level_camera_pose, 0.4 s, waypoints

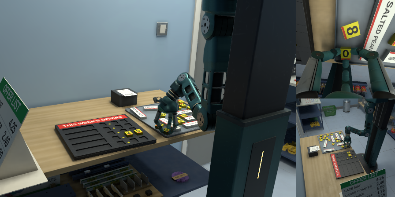R 116 573 1260, 0 100 -1, 98 0 19, 29, tips 0 -23 152, 20 12 152, -19 11 152. Base. Camera 1377, 2 32 95, 100 -5 0
R529643565500600499598500519029t500500500i500500500m500500500 B500500500

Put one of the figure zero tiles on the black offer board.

R529642565500600500599500517014t500510496i486492493m512493494
